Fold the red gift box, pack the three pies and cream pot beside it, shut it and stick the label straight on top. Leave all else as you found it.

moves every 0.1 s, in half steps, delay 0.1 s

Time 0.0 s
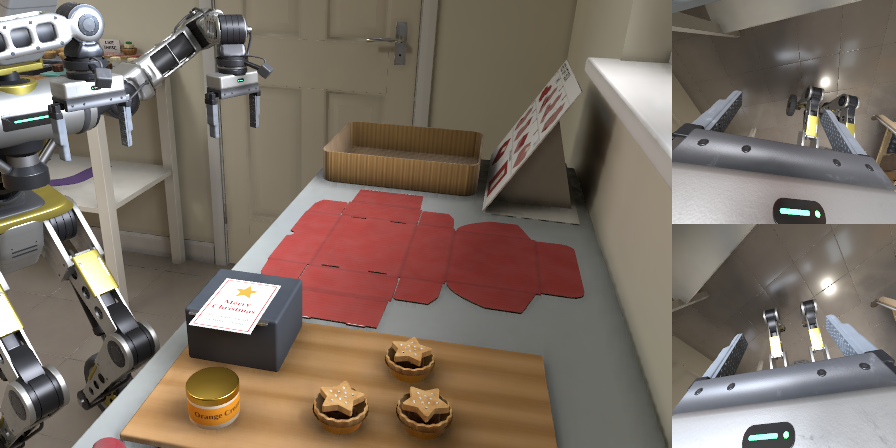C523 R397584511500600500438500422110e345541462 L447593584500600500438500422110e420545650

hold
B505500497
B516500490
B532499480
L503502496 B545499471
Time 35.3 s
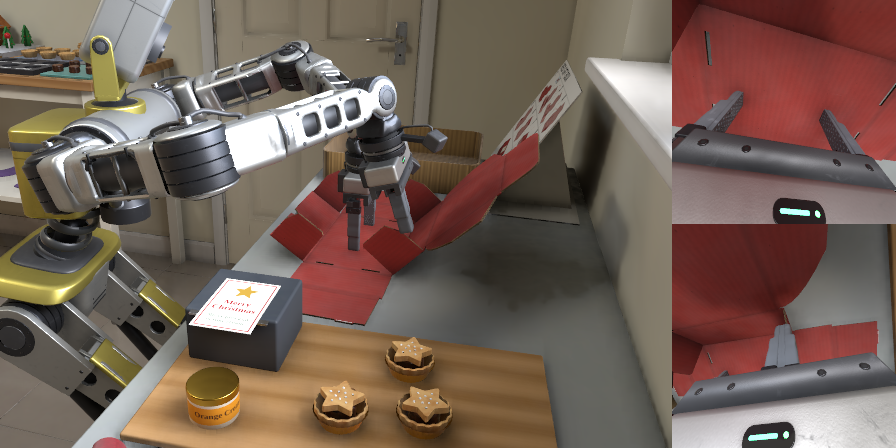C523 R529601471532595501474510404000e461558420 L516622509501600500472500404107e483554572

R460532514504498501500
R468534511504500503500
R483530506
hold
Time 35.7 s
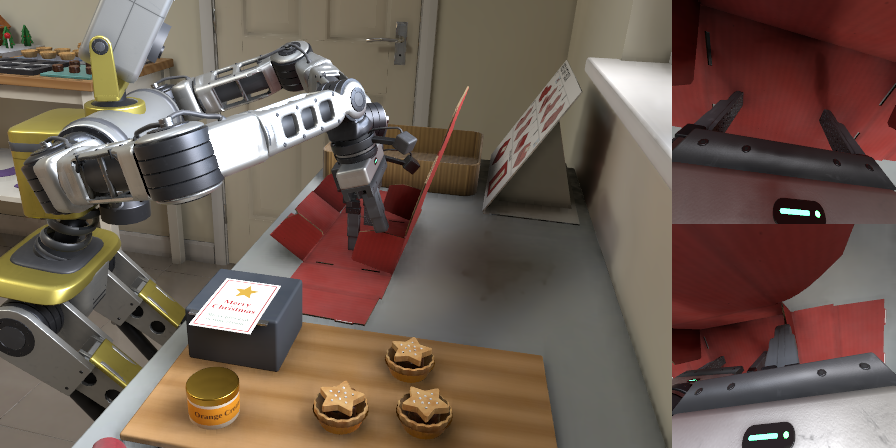C523 R522603474533594503474512404000e458557417 L516622509501600500472500404107e483554572

hold
hold
R500524498500500502500
R492528501
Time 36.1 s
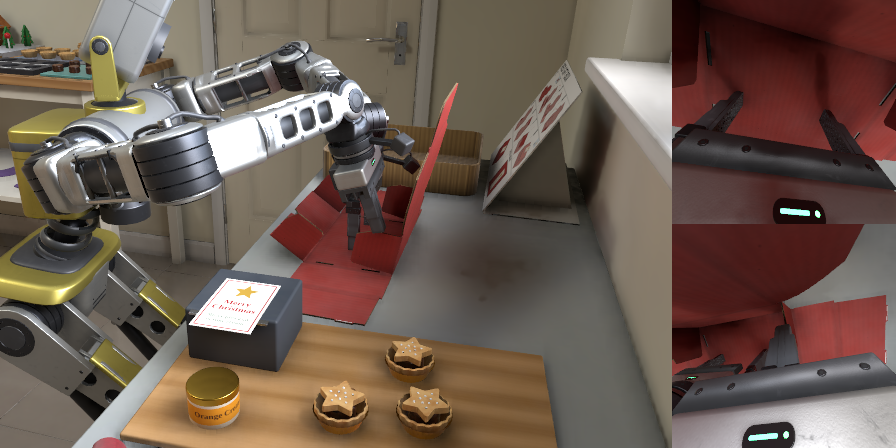C523 R521603474533594504474513404000e458558416 L516622509501600500472500404107e483554571

R490532503
R492532501
R498528498
hold
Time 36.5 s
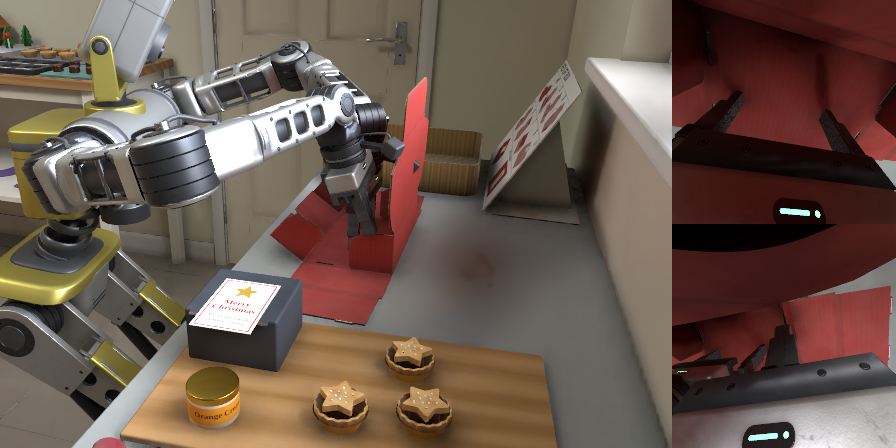C523 R518605475532594504475513404000e458558415 L516622509501600500472500404107e483554571

hold
L500482512502508502460
L499438524502516502460
L500400526498520500460e482452528
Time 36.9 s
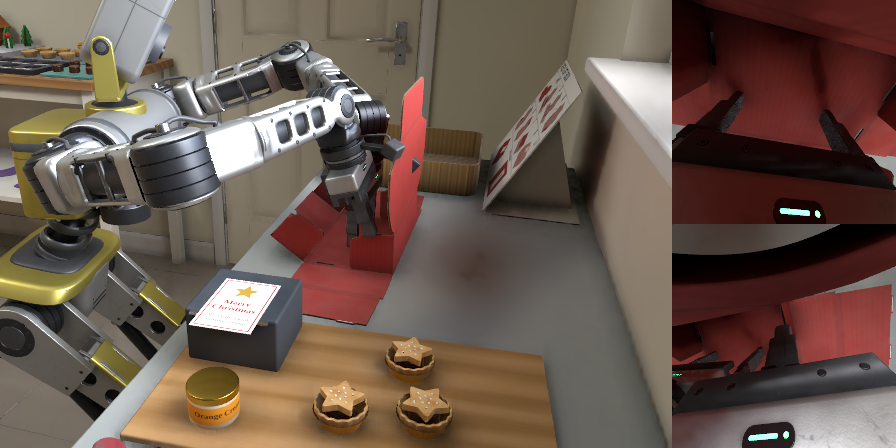C523 R518605475533594504474513404000e457558415 L516616511500600500466501406075e482552574

R503520496 L498396526500524500489
L494418529500538500500
L489444537500554502500
L487468536500562502500
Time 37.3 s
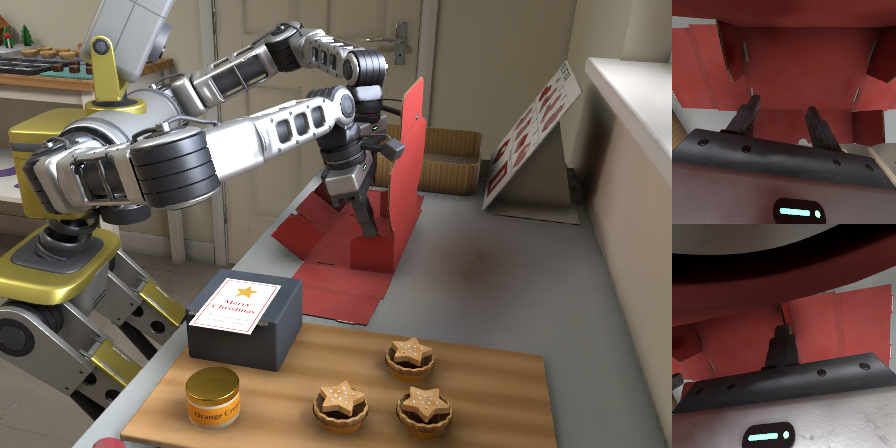C523 R518605475533594504474513404000e457558415 L514598518500600500441500419064e479545581

L487484534502564500500e493496537
L485496532502564500500e493500535
L483500532500564500500e494504538
L485504532500564502500
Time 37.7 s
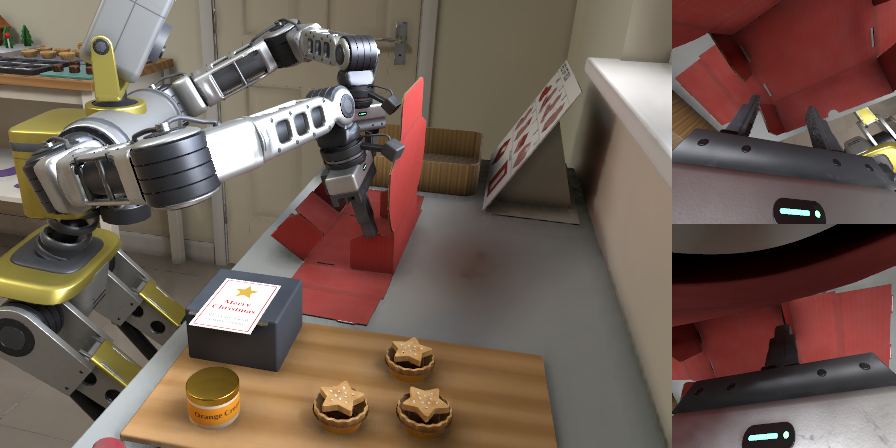C523 R518605475533594504474513404000e457558415 L511595525500600500411500455064e477545589

L485502532500564500500
L485502532502564500500
L483502534502564500500
L482504540500564500500e488510543
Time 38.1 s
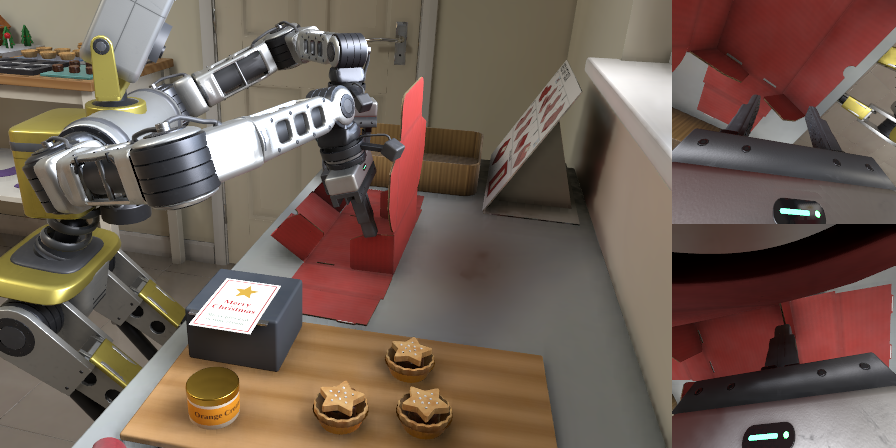C523 R518605475533594504474513404000e457558415 L507595532501600500400501501064e476548597

L481504544500560502500e485508546
L488504529500538502500
hold
hold
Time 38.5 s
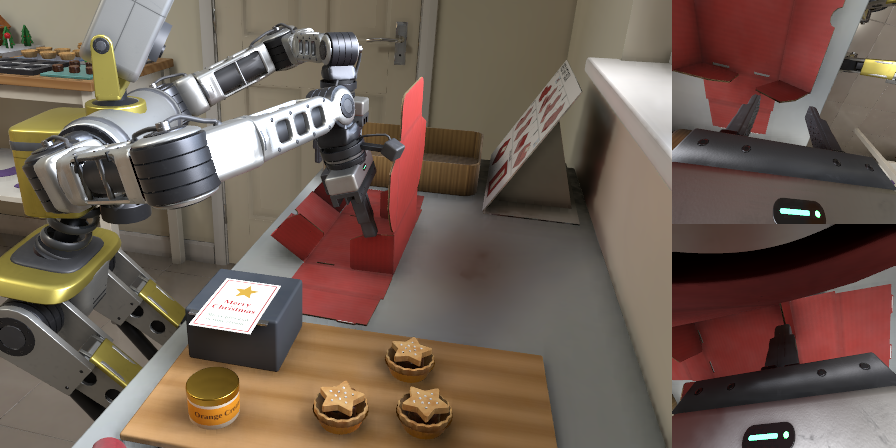C523 R518605475533594504474513404000e457558415 L504596539500600499404500530064e474550604

hold
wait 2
L504502499
hold
L502502498
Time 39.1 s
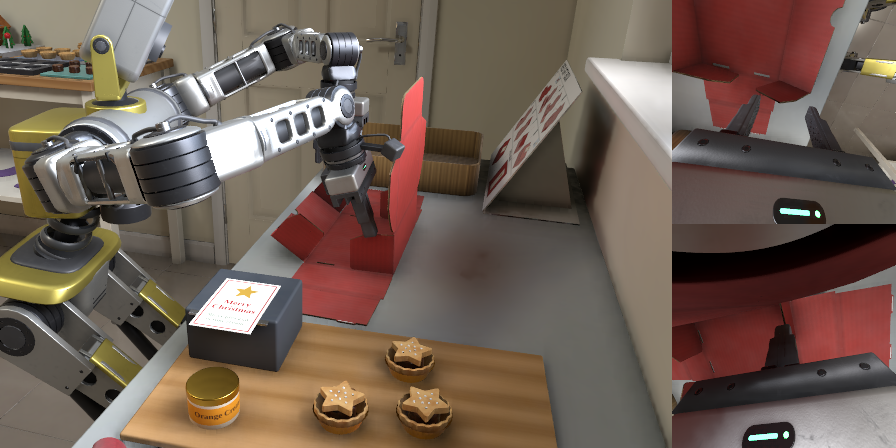C523 R518605475533594504474513404000e457558415 L504596538500600500404500529064e474550604

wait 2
L505530497
L509554495
L512546498
L517518496
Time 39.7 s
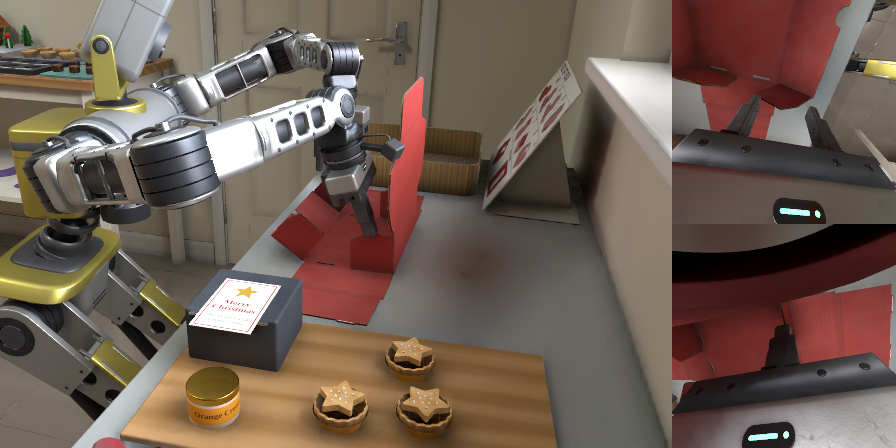C523 R518605475533594504474513404000e457558415 L505603538500600500404500529064e476553603

L525500492
L534492489
L538492487
L540496488
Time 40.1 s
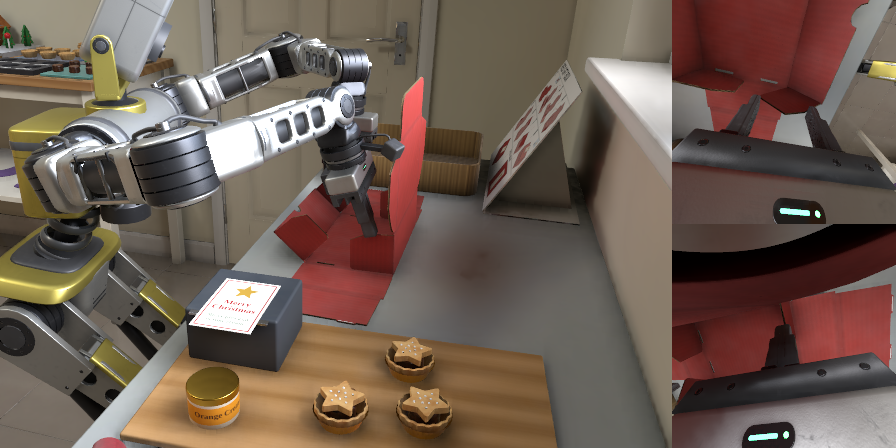C523 R518605475533594504474513404000e457558415 L511602536499600500404500529064e478553599

L542502488
L542506488e508498471
L542510488
L542514488500498498500
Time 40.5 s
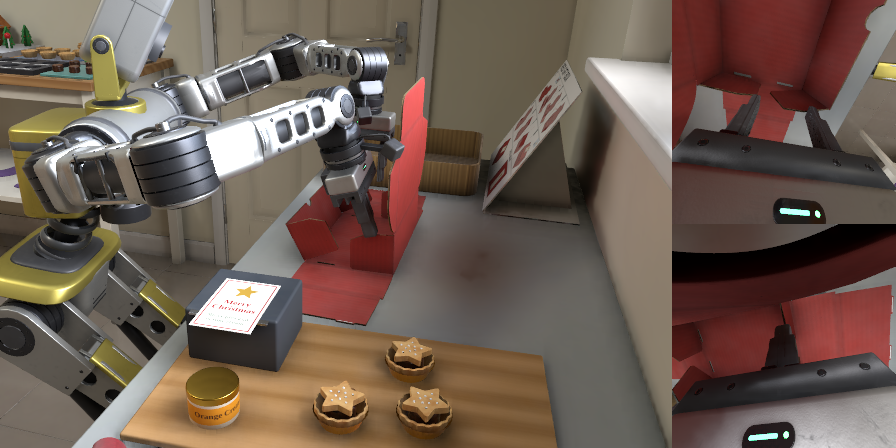C523 R518605475533594504474513404000e457558415 L519602534499600500404499529064e480554593

L536520489
L527522492500500498500
L517522494
L507520497
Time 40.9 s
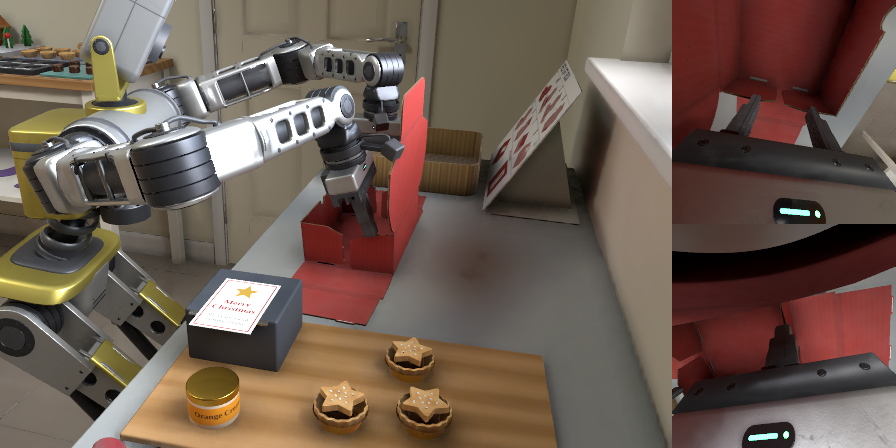C523 R518605475533594504474513404000e457558415 L525604532500600500404500529064e482555589

L499518492
L496516485
L493516479
R501516496 L493518481
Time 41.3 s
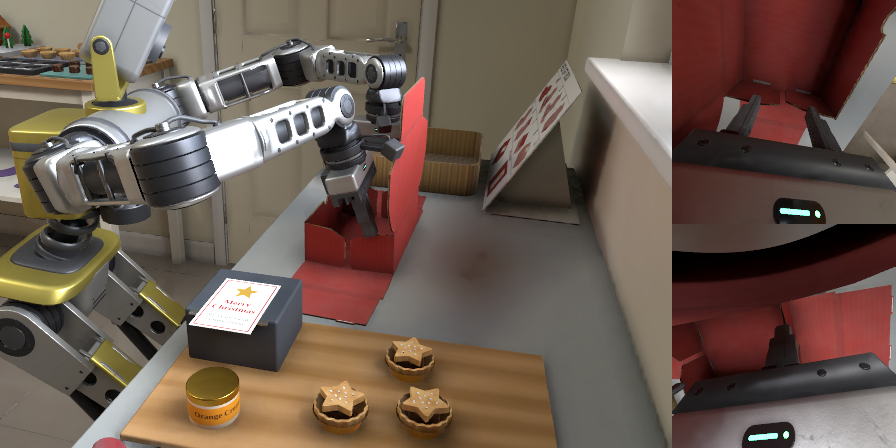C523 R518605475533594504474513404000e457558415 L525604530500600500404500529064e482555587

R492498489499500506500 L496522487
R479482475497500510500 L499524494
R461474448496502516500 L498524498
R449480422493504519500
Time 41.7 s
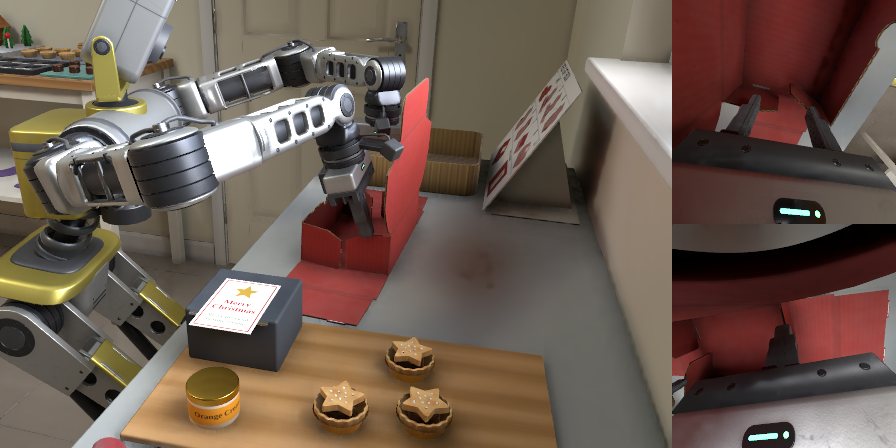C523 R515604472528596503474510404000e455557413 L524605528499600500404499529064e482556586

R452496400493504521500
R461512391493506519500
R470534401497502520500
R485546407501500518500e461524466
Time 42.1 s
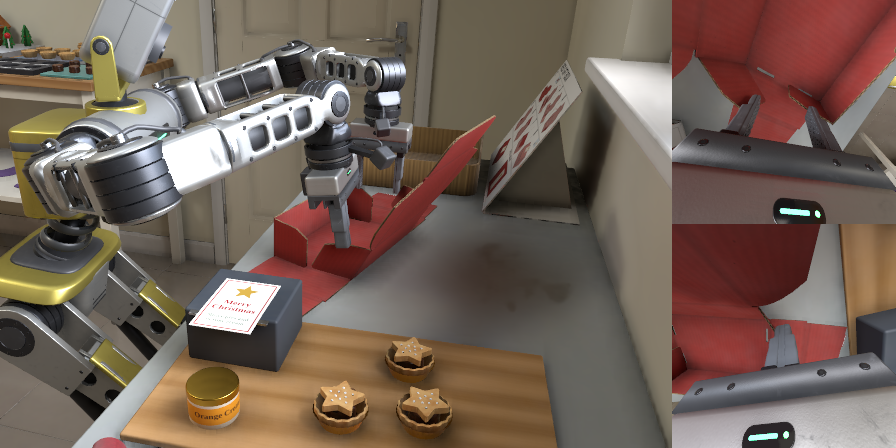C523 R505604452513599500472503404000e445561403 L524605527499600500404499528064e483556586

R493554410504500517500
R496550419504500515500
R499532449
R503512482
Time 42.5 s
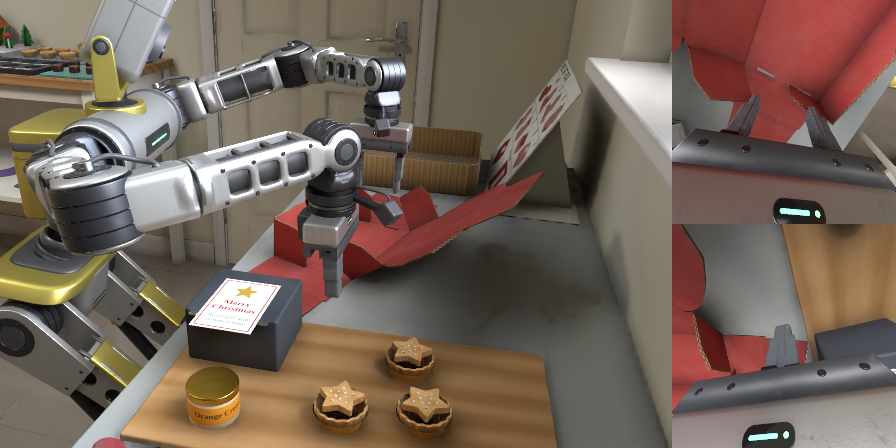C523 R503614434501600503472503404000e439566398 L524605527499600500404499528064e482556586

hold
hold
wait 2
R500500502
hold
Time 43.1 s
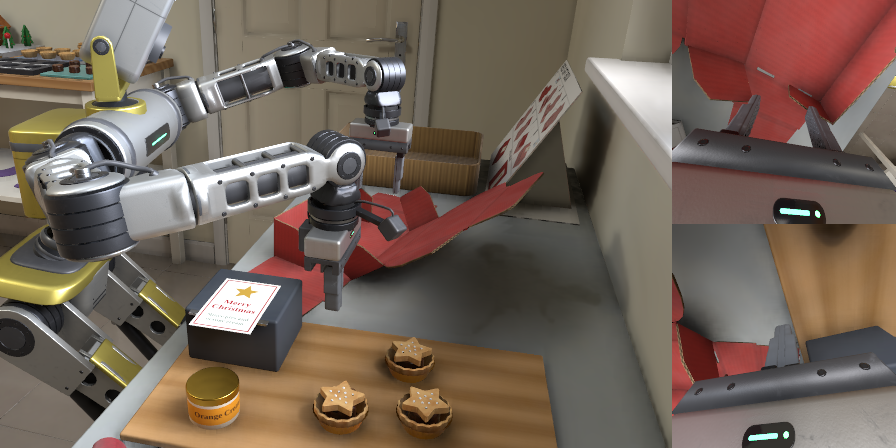C523 R503615434501600502472503404000e439566398 L524605527499600499404499528064e483556586

hold
R502500500
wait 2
R501488535505512493540
R500474567508522485500
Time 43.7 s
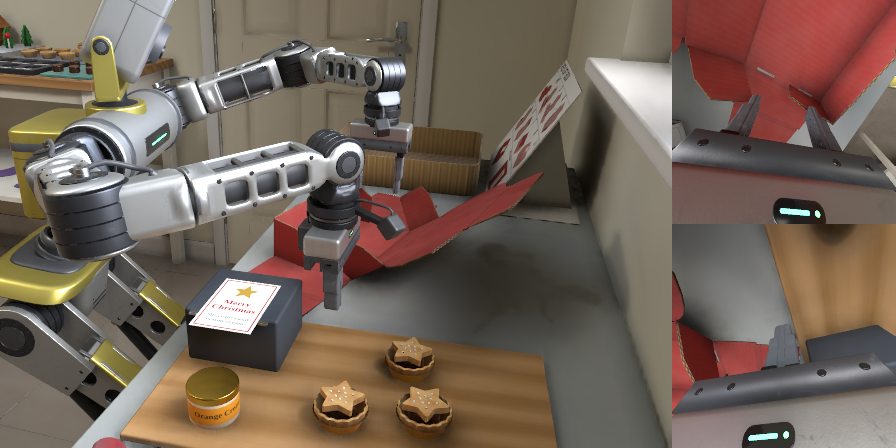C523 R503614434502600503471503404000e439566398 L524605527499600500404499528064e482556586

R501468579509526483500
R503472575509526483500
R514484571506524489500e525480520
R525494564503520496500e542478532
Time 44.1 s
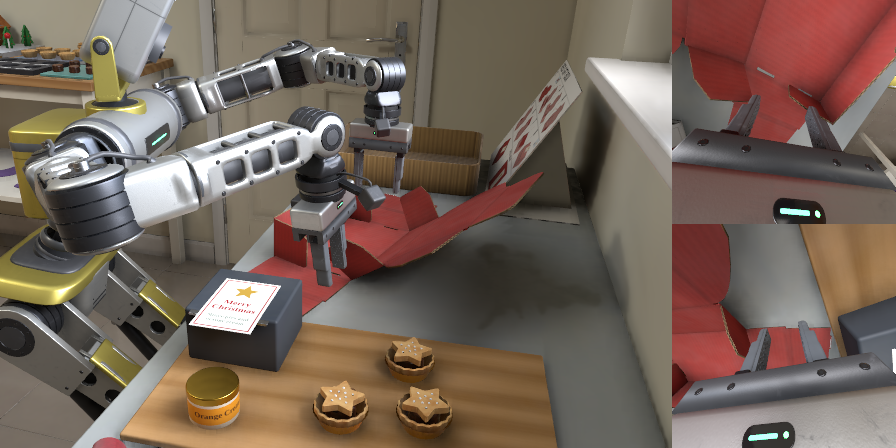C523 R503608451515599507454514412040e442563401 L524605527499600500404499528064e483556586

R533500561500518500500e549480539
R530500555500518500500
R517484533502518502500
R501468510504520503500
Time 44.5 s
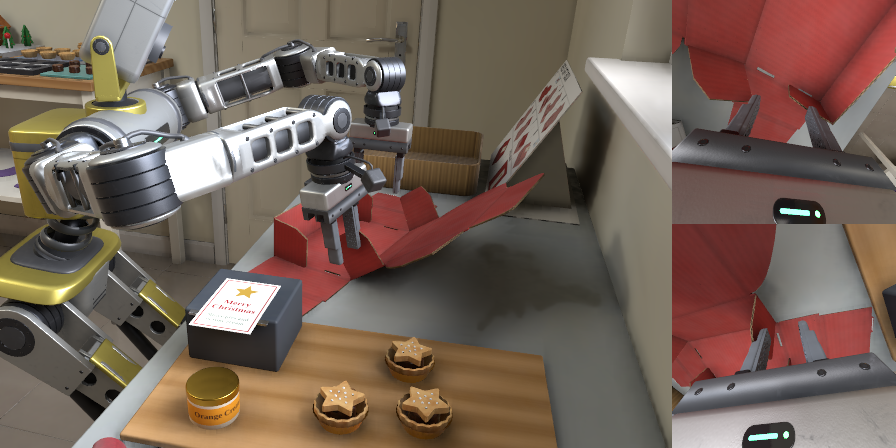C523 R509607463516599505442514419040e451559408 L524605527499600499404499528064e483556586

R485454506508530503500
R475452517511542506500
R473468534516548504500
R473486549519552505500
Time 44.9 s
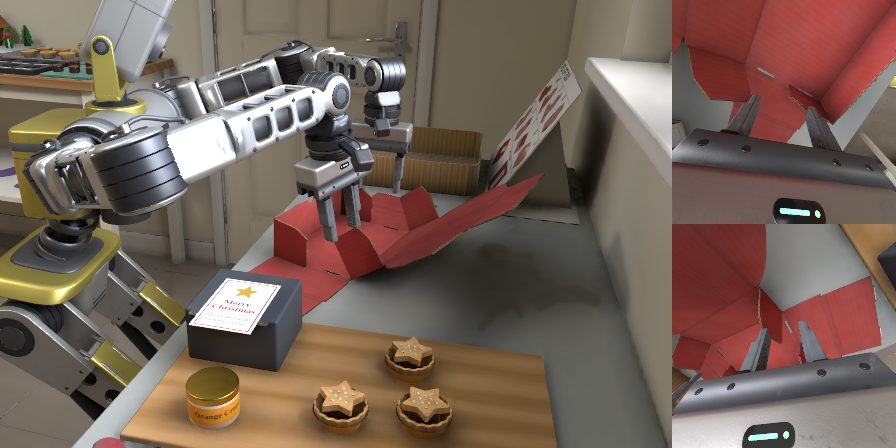C523 R505597466515599508424517438040e449555409 L524605527499600500404499528064e483556586

R472498556521554505500
R473500559521554505500e501488506
R473502559519554507500e501486506
R474504557521554509500e503488508
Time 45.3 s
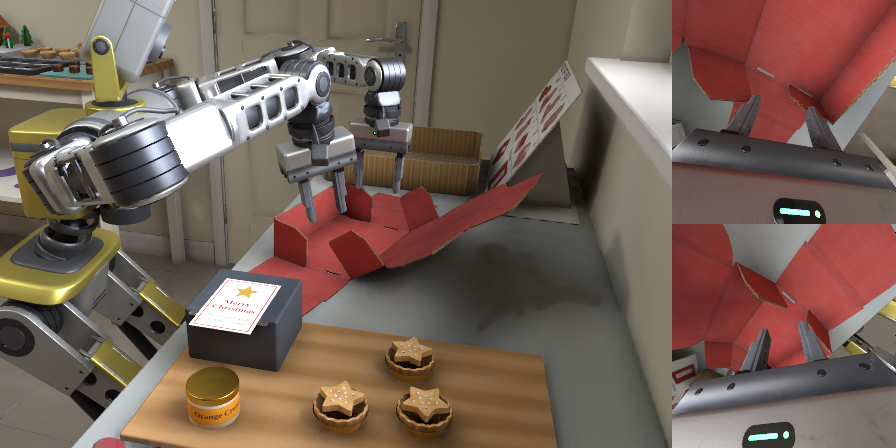C523 R499597477517597516405521475040e450553410 L524605527499600500404499528064e483556586

R472506556521552509500
R472504556521552509500
R473504559523552511500
R473506559522552513500
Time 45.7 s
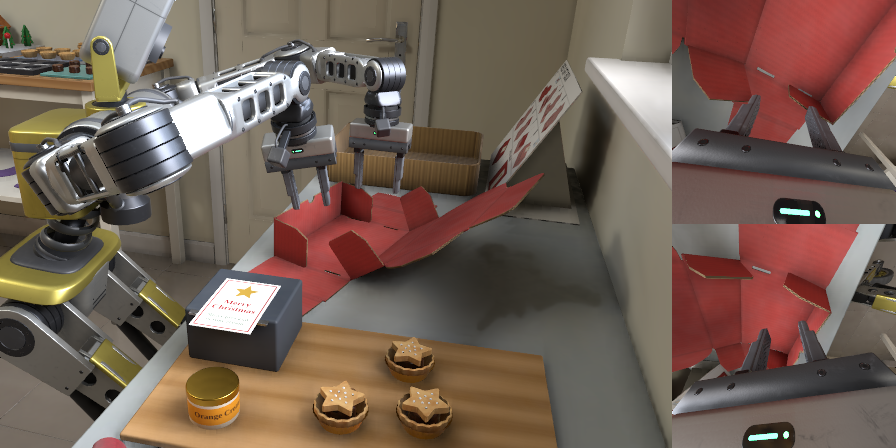C523 R492597490518595524402515515040e451551412 L524605527499600499404499528064e483556586

R474510557522552513500
R476510553520550513500
R485506532513532510500
R494502511
